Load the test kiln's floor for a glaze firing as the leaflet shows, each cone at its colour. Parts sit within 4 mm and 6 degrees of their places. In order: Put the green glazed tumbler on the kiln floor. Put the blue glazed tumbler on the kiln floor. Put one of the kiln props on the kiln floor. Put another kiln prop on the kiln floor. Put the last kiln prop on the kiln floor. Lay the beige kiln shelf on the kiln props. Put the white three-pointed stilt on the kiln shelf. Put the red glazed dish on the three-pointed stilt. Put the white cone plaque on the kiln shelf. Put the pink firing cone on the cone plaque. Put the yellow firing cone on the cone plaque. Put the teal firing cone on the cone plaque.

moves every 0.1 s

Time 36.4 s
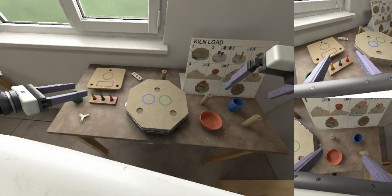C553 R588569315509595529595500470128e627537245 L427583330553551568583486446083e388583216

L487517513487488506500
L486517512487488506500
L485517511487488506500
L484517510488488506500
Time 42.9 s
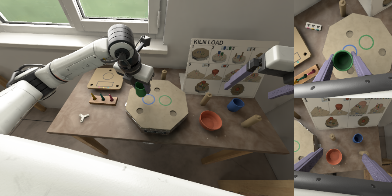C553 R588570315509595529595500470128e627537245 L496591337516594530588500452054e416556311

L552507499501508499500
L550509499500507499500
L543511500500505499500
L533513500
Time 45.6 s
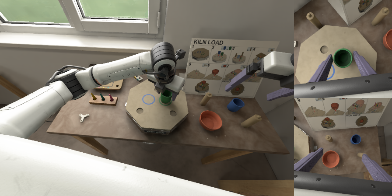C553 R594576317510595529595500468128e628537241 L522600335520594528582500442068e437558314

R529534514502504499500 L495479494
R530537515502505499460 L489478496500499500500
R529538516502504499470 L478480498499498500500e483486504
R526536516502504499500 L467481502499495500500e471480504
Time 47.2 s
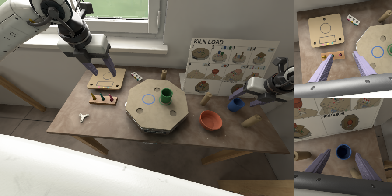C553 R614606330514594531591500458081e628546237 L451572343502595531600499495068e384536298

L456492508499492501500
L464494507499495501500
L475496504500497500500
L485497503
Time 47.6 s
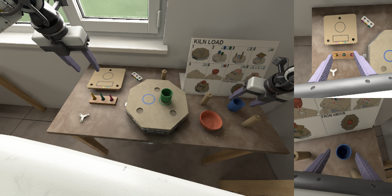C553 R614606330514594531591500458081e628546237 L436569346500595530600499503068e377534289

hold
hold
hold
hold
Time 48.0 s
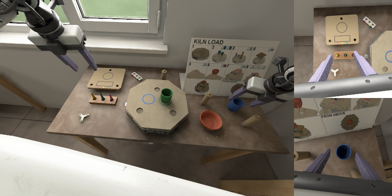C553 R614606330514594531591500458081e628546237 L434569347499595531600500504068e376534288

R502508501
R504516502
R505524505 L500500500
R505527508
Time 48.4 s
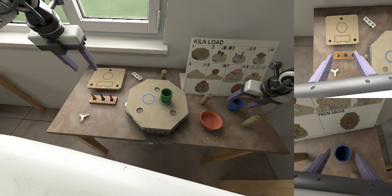C553 R615611330514594531591500458081e627548238 L434569347499595531600500504068e376534288

R503523507
R502515505
R502507503
R500502501
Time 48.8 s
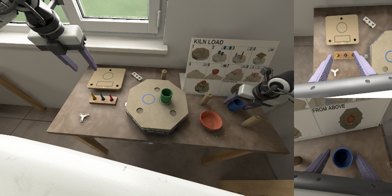C553 R617620333514594531591500458081e626551240 L434569347499595531600500504068e376534288

hold
R500500500500500500460
R500500500500500500460
R500499500500500500460
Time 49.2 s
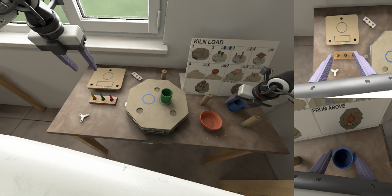C553 R617620333514594531591500458059e626551240 L434569347499595531600500504068e376534288

R500499500500500500460
R500500500500500500490
R500500500500500500490
R500500500500500500490
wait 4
R500493500
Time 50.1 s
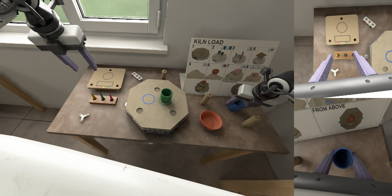C553 R617620333514594530591500458054e626551240 L434569347499595531600500504068e376534288

R498484500
R491475501
R482469501
R471465501
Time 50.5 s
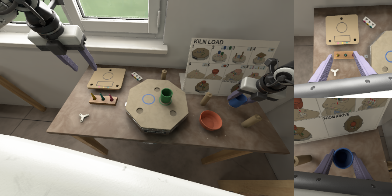C553 R611608333515594531591500458054e626549241 L434569347499595531600500504068e376534288

R463465501e496490516
R458468502
R455471502
R453473502500498500500
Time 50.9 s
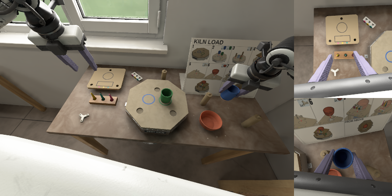C553 R592594334515594531591499459054e623545250 L434569347499595531600500504068e376534288

R452474502500495501500
R451477502500490501500
R450479502500486500500
R449480502500483500500
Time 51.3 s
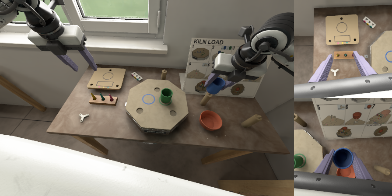C553 R570584335509594533597500475054e616543261 L434569347499595531600500504068e376534288

R447482502500482501500
R447484503500482500500
R446486503500482500500
R446489502500483501500
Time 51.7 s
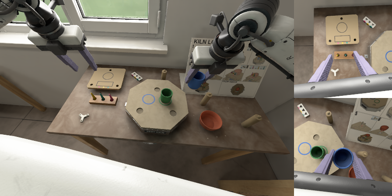C553 R546577337500594534600500502054e606540273 L434569346499595531600500504068e376534288

R446492501500483501500
R445496501500482500500
R444499502500482500500
R445505502500482501500
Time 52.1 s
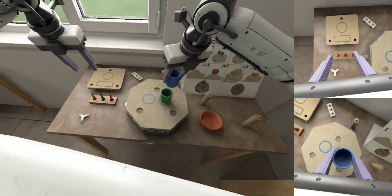C553 R521576337491594532596500529054e592538283 L434569347499595531600500504068e376534288

R448513501501482501500
R453523501501483501500
R459532501500484501500
R471538501500487501500
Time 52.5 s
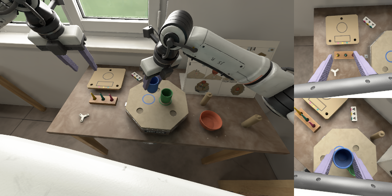C553 R503585338483594529586500551054e580542287 L434569347499595531600500504068e376534288

R484540500501491501500
R494533500
R498523500500499500500
R500512500
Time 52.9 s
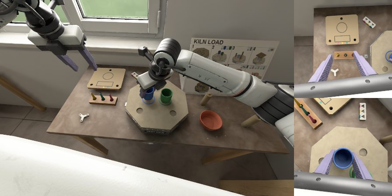C553 R498600338480594528582500558054e578550286 L434569347499595531600500504068e376534288

hold
hold
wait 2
R501504501
R503508502
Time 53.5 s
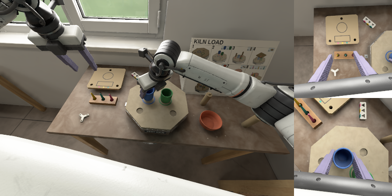C553 R499601338480594528582500558054e578550286 L434569347499595531600500504068e376534288

R502509501
R501507500500501500500
R500504500
hold
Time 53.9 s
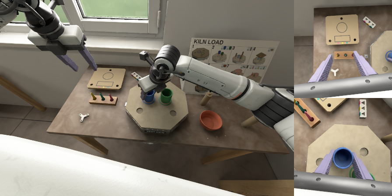C553 R499604338481594528582500557054e578552286 L434569347499595531600500504068e376534288

hold
R500501500500500500514
hold
hold
hold
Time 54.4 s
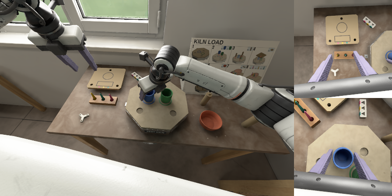C553 R499604338481594528582500557068e578552286 L434569347499595531600500504068e376534288

hold
R500500500
R501498499
R502493498
R502487497 L504501501
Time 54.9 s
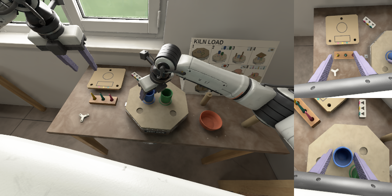C553 R500602338481594528582500557068e579551285 L434569347499595531600500504068e376534288

R502484496 L512503504
R503484495 L522506509500502500500
R504484495 L533508513500504500500
R506481495 L541510516501507500497
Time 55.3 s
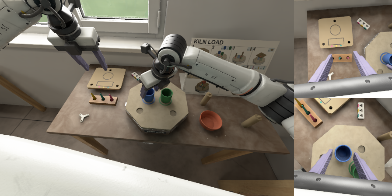C553 R501595335481594528582500557068e581548286 L446572351501595530600500499068e383536296

R511475494500501500500 L546511518502510500500
R520472493499505500500 L549512519502512499500e531505524
R533472490499511500500 L549512519502512499497e532504522
R543475489499515500500 L549512519502512499494e533505520
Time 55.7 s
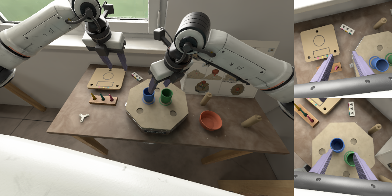C553 R513583332484594530588500547068e588543284 L467578359506595532598500482059e397538307

R548479488499517500500 L550513518502512499500
R551483488499517500500 L549514519502512499497
R552486488499518499500 L548514519502511499500
R553489489498518499500e533488477 L548514519502511499500
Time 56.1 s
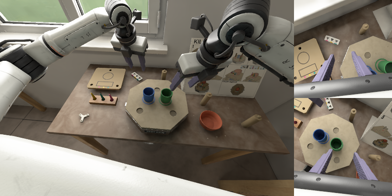C553 R535575326492594532598501522068e602540276 L489584367513594532594499465056e413541314

R554490489498518499500e533484474 L548515519502512499500
R554491488499518500500e531488471 L548516520502512499500
R553493488499518500500 L547517519502512499500
R554494488498518499500 L544518519502511499500
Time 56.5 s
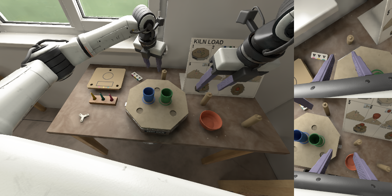C553 R559572321501595532600501494068e616535263 L511591376519593530585500448056e432542318

R554494488498518499500 L540519519502508499500
R552495489499516499500 L530519515502504499500
R548497489499513500500 L518517511501502499500
R539497491499509500500 L508512507
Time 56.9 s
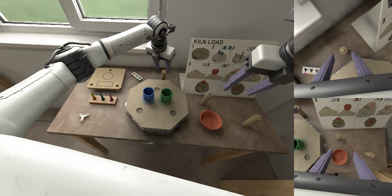C553 R581570316508595529596501471068e625534249 L522599381521593530582500443056e446544317

R528498494
R516499497500501499500
R506500499
R501500500
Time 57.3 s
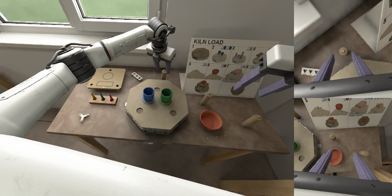C553 R588569315509595529595500470068e628533243 L522600382522593530582500443056e447544317

hold
hold
L502506501
L505512503
L506519506
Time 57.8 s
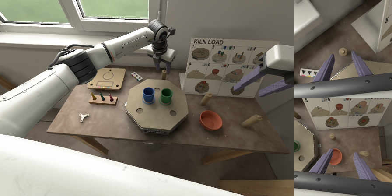C553 R588569315509595529595500470068e628533243 L523601382522593530582499443056e449545317

L506524509
L506525508
L505522507
L504516506501500500500
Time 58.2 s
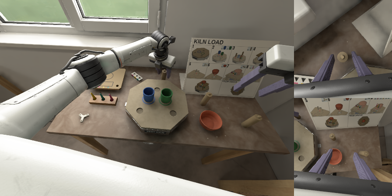C553 R587569315509595529595500470068e628533243 L526612385522593530582499443056e456548315

L503510504
L501505502
hold
hold
L500500500500500500460
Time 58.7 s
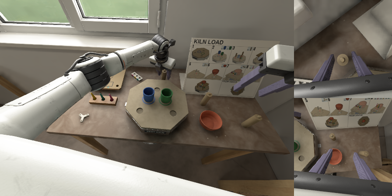C553 R587569315509595529595500470068e628533243 L527616387522593531582500443056e458549314

L500500500500500500460
L500500499500500500460
hold
L500500500500500500467
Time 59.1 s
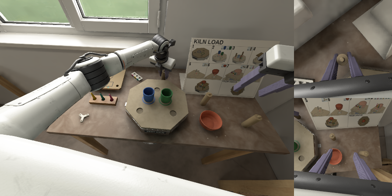C553 R587569315509595529595500470068e628533243 L527616387522593531582500443029e458549314

hold
hold
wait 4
L500494500
L500486500
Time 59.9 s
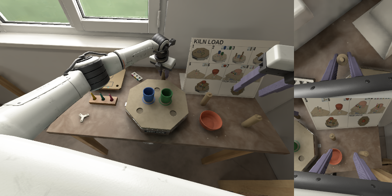C553 R587569315509595529595500470068e628533243 L527614387522593531582500443029e457548314

L500475500
L499466498
L496462489
L492461480
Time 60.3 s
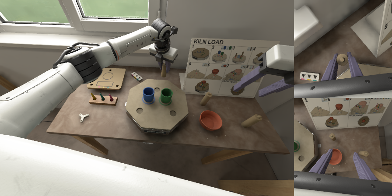C553 R587569315509595529595500470068e628533243 L525599383522592531582500443029e453543316

L487467469
L484474461
L482485456
L482495454
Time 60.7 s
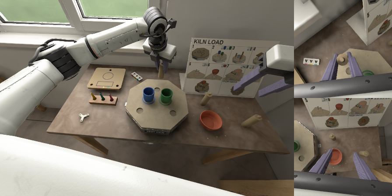C553 R587569315509595529595500470068e628533243 L518589366522592532582500443029e437542318

L484506460
L488513470
L493518482
L497517493
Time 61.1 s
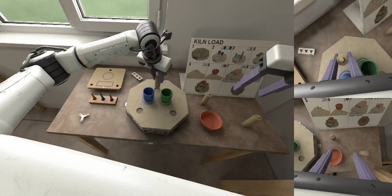C553 R588569315509595529595500470068e628533243 L514595355522593531582500443029e427546317

L500510498
L500503499
hold
L500500500
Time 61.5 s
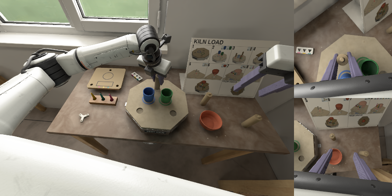C553 R587569315509595529595500470068e628533243 L514596355522593531582500443029e427547316

hold
L502504500
L503508499
L501509499
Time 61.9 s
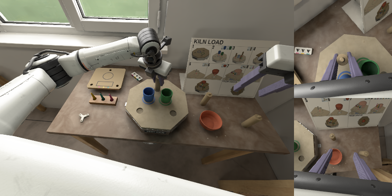C553 R587569315509595529595500470068e628533243 L514598355522593531582500443029e428548316

L500507500
L500506500
L500505500
L500503500
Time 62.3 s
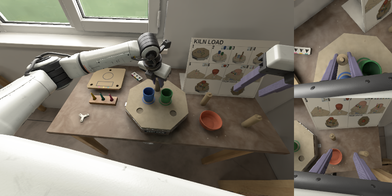C553 R587569315509595529595500470068e628533243 L514601355522593531582500443029e427549316

hold
hold
L500500500500500501513
hold
hold
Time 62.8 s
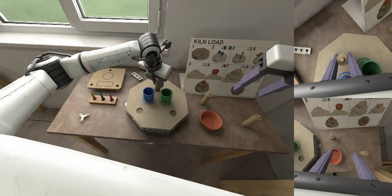C553 R587569315509595529595500470068e628533243 L514601355521593531582501443029e428549316

hold
hold
hold
R499503503 L500498499
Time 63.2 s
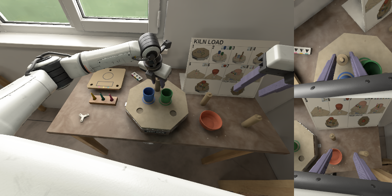C553 R587569315509595529595500470068e628533243 L514602355521593531582501443042e428549316

R496509507500499500500 L498493497
R491517514501497500495 L497487496
R487524520501494500500 L496484495
R485531525501492500488 L496482494
